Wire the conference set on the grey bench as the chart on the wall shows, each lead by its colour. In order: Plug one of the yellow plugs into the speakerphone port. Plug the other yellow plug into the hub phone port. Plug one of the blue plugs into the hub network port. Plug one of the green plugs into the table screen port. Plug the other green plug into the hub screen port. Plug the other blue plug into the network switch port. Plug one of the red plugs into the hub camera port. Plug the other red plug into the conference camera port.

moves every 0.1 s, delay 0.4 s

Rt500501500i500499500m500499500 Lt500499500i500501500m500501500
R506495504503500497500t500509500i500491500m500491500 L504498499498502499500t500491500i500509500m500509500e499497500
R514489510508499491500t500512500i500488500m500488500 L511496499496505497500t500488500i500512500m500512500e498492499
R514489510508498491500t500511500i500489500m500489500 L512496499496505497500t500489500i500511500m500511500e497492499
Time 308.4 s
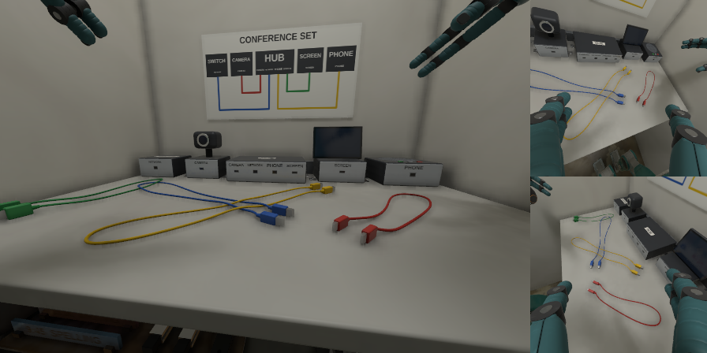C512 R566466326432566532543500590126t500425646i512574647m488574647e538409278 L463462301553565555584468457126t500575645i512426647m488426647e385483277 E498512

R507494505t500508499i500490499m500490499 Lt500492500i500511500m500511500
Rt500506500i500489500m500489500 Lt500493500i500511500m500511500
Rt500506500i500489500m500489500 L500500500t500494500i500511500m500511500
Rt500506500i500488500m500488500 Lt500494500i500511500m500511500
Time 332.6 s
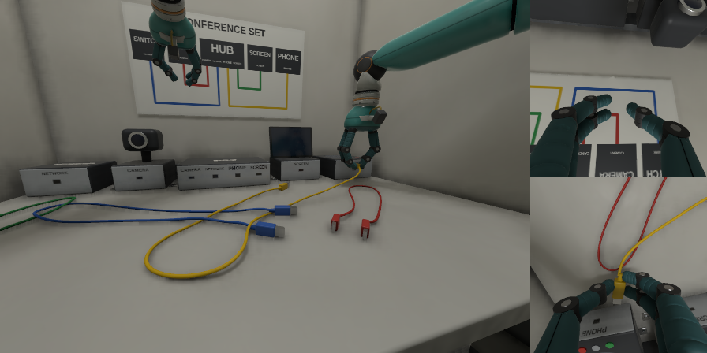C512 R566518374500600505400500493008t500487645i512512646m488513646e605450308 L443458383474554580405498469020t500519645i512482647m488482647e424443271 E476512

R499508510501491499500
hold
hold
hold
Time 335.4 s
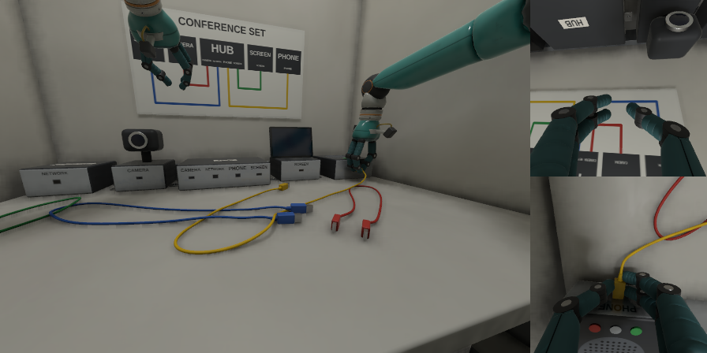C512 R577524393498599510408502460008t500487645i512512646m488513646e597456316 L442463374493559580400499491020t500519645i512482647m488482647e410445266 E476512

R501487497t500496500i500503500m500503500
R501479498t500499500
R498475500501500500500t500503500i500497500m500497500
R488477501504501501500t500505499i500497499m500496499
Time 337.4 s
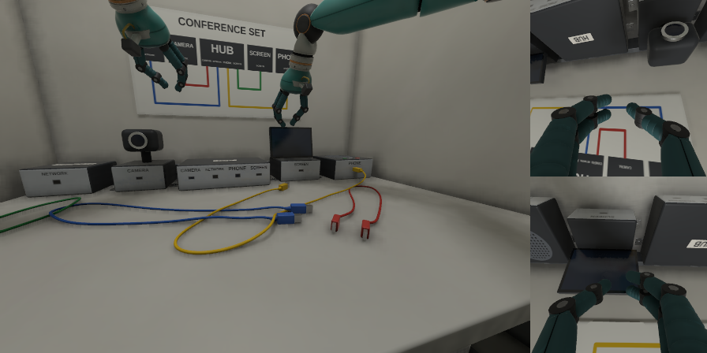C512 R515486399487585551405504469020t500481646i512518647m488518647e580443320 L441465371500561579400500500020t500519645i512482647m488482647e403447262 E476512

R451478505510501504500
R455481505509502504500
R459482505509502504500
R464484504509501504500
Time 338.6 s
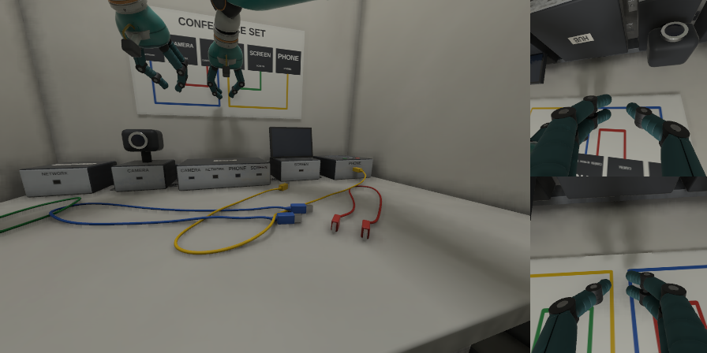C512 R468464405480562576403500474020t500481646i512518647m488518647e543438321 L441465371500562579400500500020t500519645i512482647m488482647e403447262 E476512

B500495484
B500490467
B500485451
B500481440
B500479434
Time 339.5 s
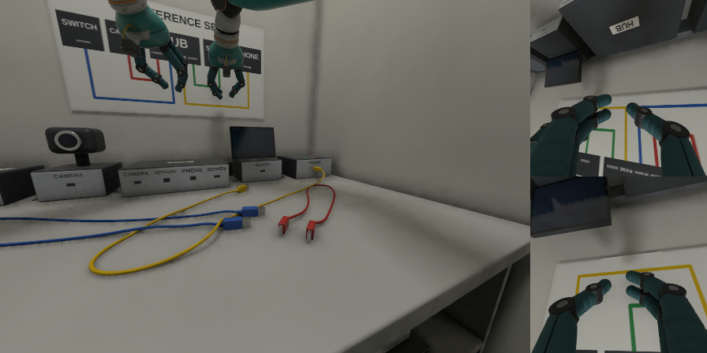C512 R468464405480561576403500475020t500481646i512518647m488518647e539438322 L441465371500562579400500500020t500519645i512482647m488482647e401447259 E476512

B500494481
R498500499
hold
hold
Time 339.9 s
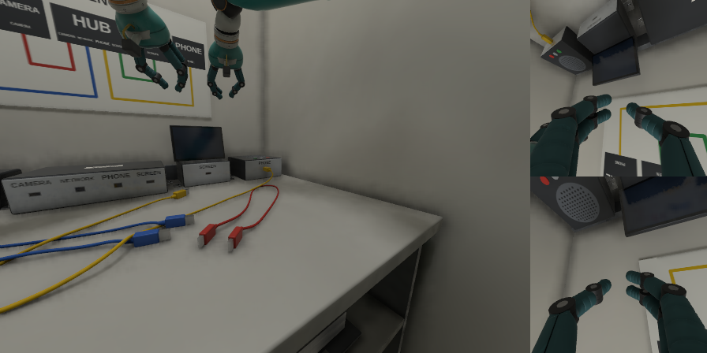C512 R468464405479561576403500474020t500481646i512518647m488518647e540438322 L441465371500562579400500500020t500519645i512482647m488482647e402447260 E476512

L501500501500501500500
L501500501
hold
hold
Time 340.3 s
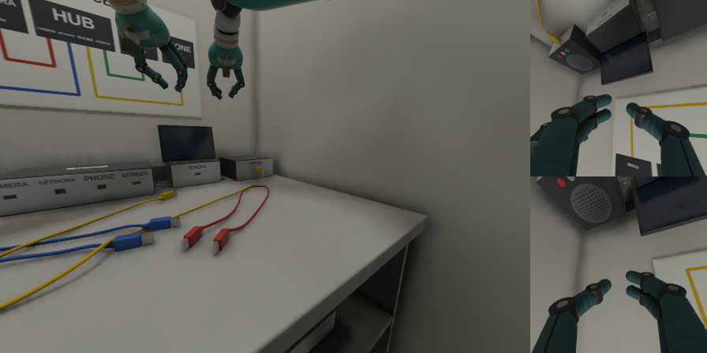C512 R468464405480561576403500474020t500481646i512518647m488518647e543438322 L441465371500561579400500500020t500519645i512482647m488482647e404447262 E476512

hold
hold
E503500
E521500
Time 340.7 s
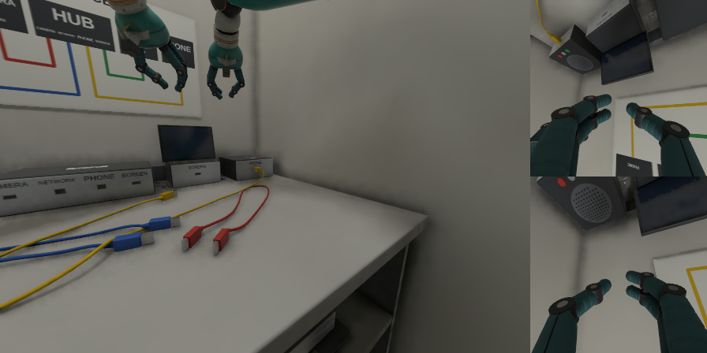C512 R468464405480562576403500474020t500481646i512518647m488518647e543438321 L441465371501562579400500501020t500519645i512482647m488482647e403447262 E476512

E551500
E584500
E608500
E616500
E606500
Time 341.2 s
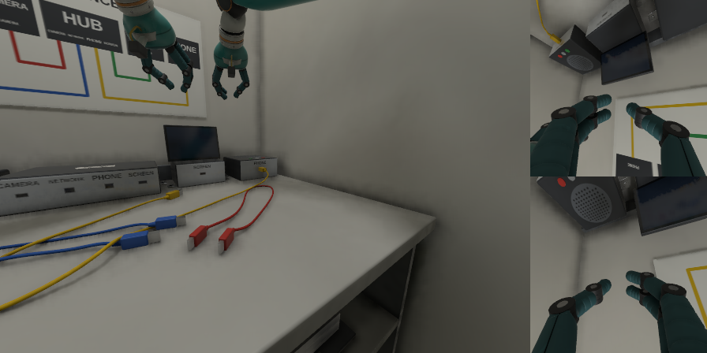C512 R476464406483562577402500479020t500481646i512518647m488518647e547438319 L448465373504562579400500505020t500519645i512482647m488482647e405447266 E478512

E578500
hold
hold
hold
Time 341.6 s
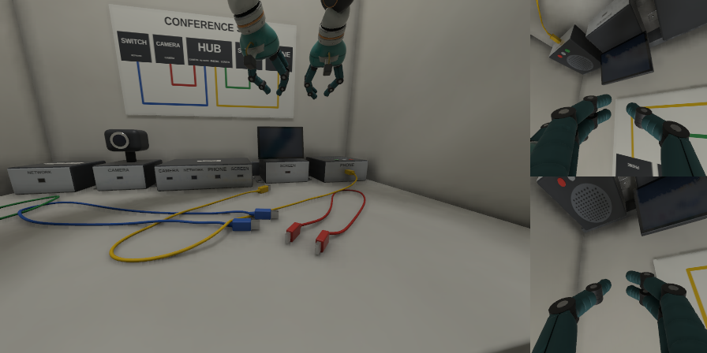C512 R555464399518562577403500523020t500481646i512518647m488518647e582438291 L515465382538562569412500547020t500519645i512482647m488482647e431447303 E504512

hold
hold
hold
hold
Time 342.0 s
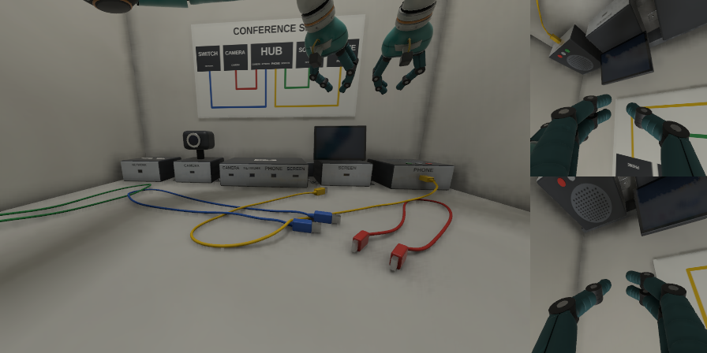C512 R589464384533562572409500542020t500481646i512518647m488518647e593438272 L547465375551562560424500565020t500519645i512482647m488482647e448447316 E516512

L497511494498501508500i500499500m500499500
L494523488497501516500
L493533483496502518500
L491540480495502518500
L489545478495502519500
L490544477495503519500
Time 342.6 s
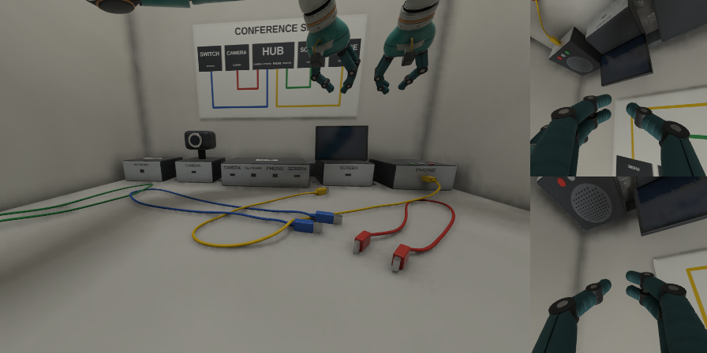C512 R590464384533562571409500543020t500481646i512518647m488518647e593438272 L547467374549564559424497565020t500519645i512482647m488482647e449447316 E516512

L490543478494503518500e512506500
L490545478493503518500e512506499
L490545479492503517500
L491544480492504517500
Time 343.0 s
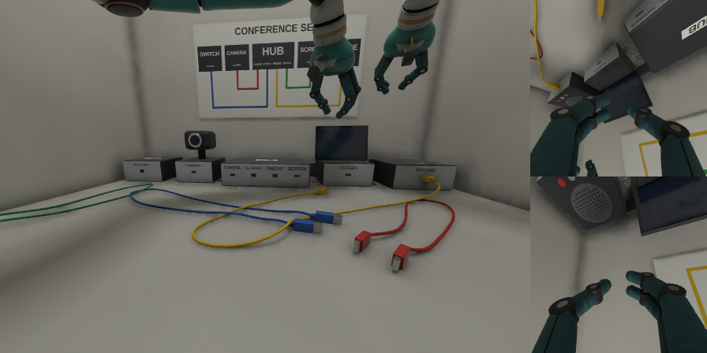C512 R590464384533562571409500543020t500481646i512518647m488518647e593438272 L543484366530579553429481568021t500519645i512481647m488481647e453449316 E516512

L493541484492504517500
L495535488491504516500
L498530494491504515500
L500524498493503513500
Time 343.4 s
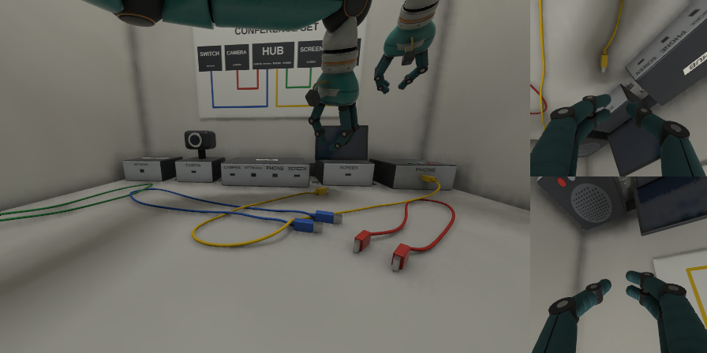C512 R590464384533561571409500543020t500481646i512518647m488518647e593438272 L538503356510589544439471574021t500519645i512481647m488481647e458452316 E516512

L501513499496502508500
hold
hold
hold
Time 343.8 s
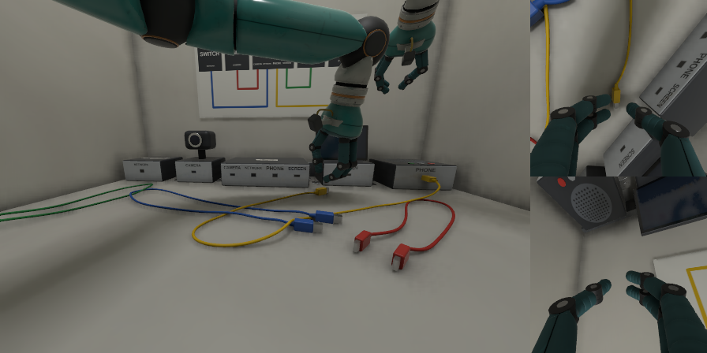C512 R590464384533562571410500543020t500481646i512518647m488518647e593438272 L535520351490594532452467581021t500519645i512481647m488481647e467459315 E516512

L499507502500496500500t500497500i500504500m500504500
L498513503500494500500t500496499i500504499m500504499
L499514503500495500500t500497500i500503500m500503500
L500510502t500494498i500505498m500505498
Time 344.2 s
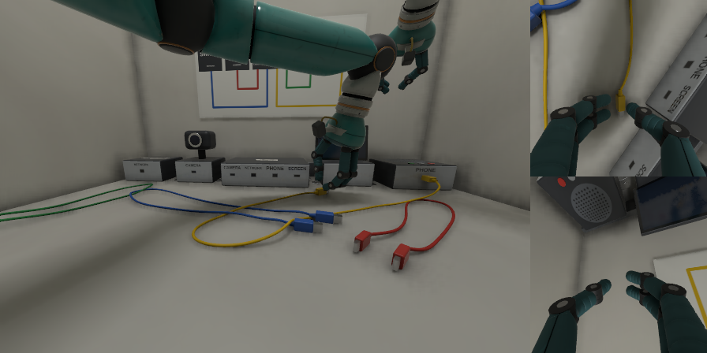C512 R590464384533561571409500543020t500481646i512518647m488518647e593438272 L535523350484594529456467583021t500519645i512481647m488481647e472461313 E516512

L499506501t500501500i500499500m500499500
L498503503t500501501i500500501m500500501
L497503504499501499500
L496503505497500498500
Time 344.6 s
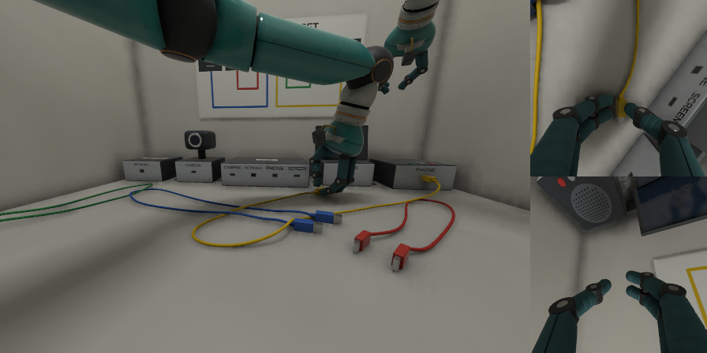C512 R590464384533562571409500543020t500481646i512518647m488518647e593438272 L534527351482594528450467580014t500516645i512485646m488485646e473464313 E516512

L496503505495500497500
L497503505493500496500
L497502504490500494500t500498500
L498503503487500492500m500499500
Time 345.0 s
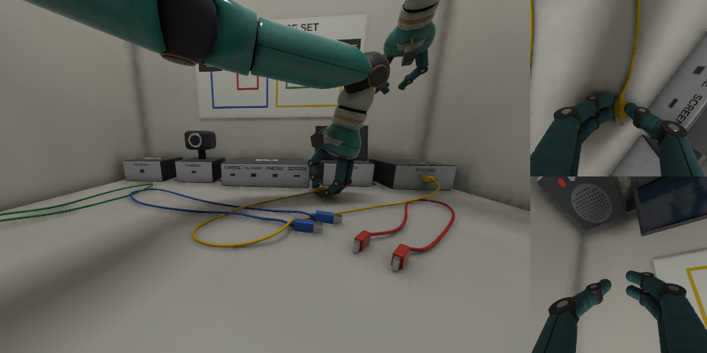C512 R590464384533561571409500543020t500481646i512518647m488518647e593438272 L534528353483594528450467580015t500517645i512485647m488485647e472465314 E516512

L498503502485500491500t500498500
L499503501486500492500i500499500m500499500
L499503501491500495500
L500503500i500498500m500499500
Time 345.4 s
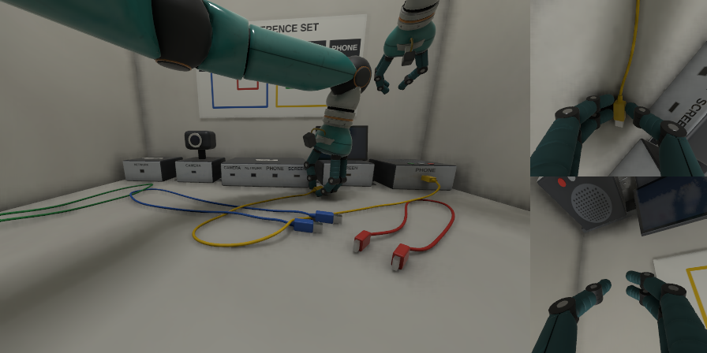C512 R590464384533561571409500543020t500481646i512518647m488518647e593438272 L533528355489598518448479583015t500517646i512486647m488486647e470466315 E516512

L500504499i500499500m500499500
L500505499
Lt500499500i500505500m500505500
hold
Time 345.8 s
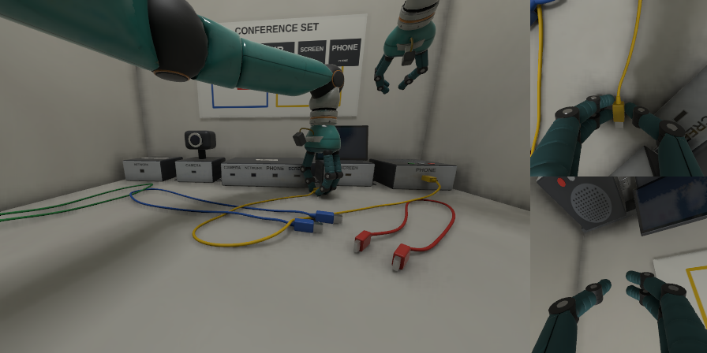C512 R590464384533562571409500543020t500481646i512518647m488518647e593438272 L532529355500600501447499585014t500516646i512486647m488485647e469469315 E516512

Li500506500m500502500
Lt500496498i500502499m500502499
Lt500488495i500507497m500507497
Lt500481492i500511495m500513495
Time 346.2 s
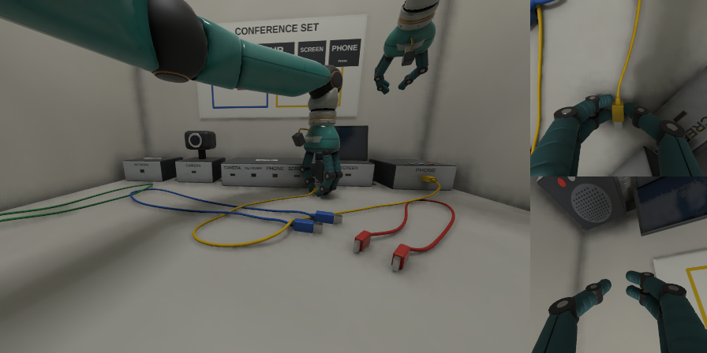C512 R590464384533561571409500543020t500481646i512518647m488518647e593438272 L532529355500600501447500585014t500516646i512485647m488485647e469470315 E516512

L500504500t500481491i500513494m500514494
L500503500i500514494m500514494
L500500500
L500495500e499493499
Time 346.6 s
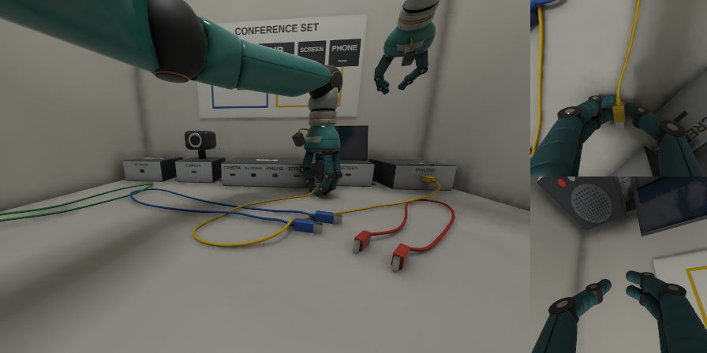C512 R590464384533562571409500543020t500481646i512518647m488518647e593438272 L532529355500600500447500585010t500515645i512488646m488487646e469470315 E516512

L500488500
L500481500
L500485499
L500492500
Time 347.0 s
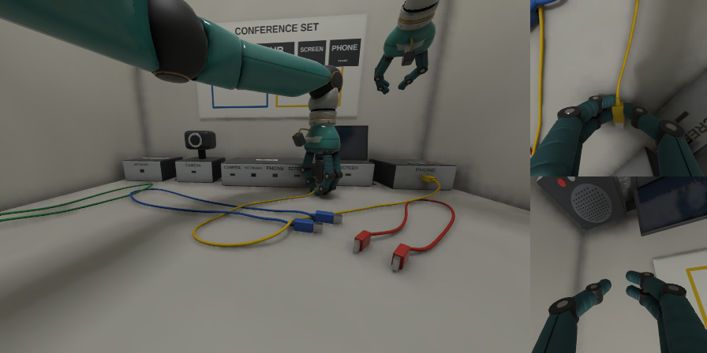C512 R590464384533562571409500543020t500481646i512518647m488518647e593438272 L532529355500600500447500585008t500513645i512489646m488487646e469470315 E516512

hold
hold
hold
L499491500501492499500
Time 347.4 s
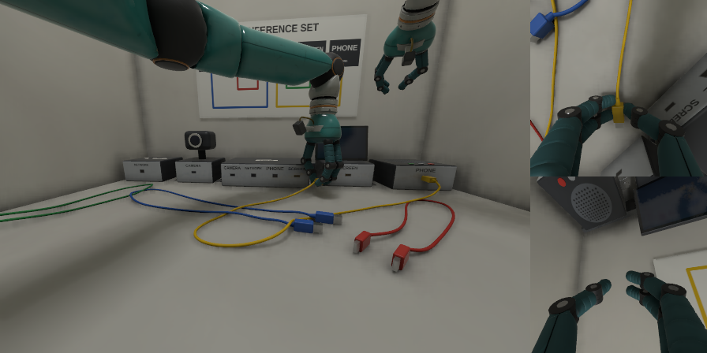C512 R590464384533561571410500543020t500481646i512518647m488518647e593438272 L532523355500600500447500585008t500513645i512489646m488487646e469466315 E516512

L495483499501484499500
L483484497501481499500
L471491494501482498500
L464496493501481498500e451494509
L463500493501481498500e454496506
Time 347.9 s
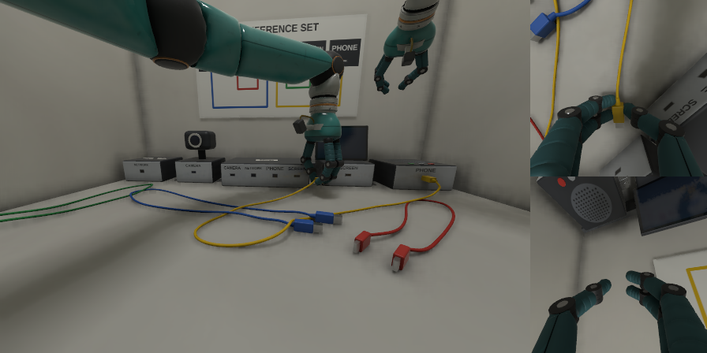C512 R590464384533562571409500543020t500481646i512518647m488518647e593438272 L532522355500600500443500582008t500513645i512489646m488487646e468465315 E516512

L464503494501481499500e457498502
L465505496500481498500e460499500
L472509502500481498500
L481512508500481498500
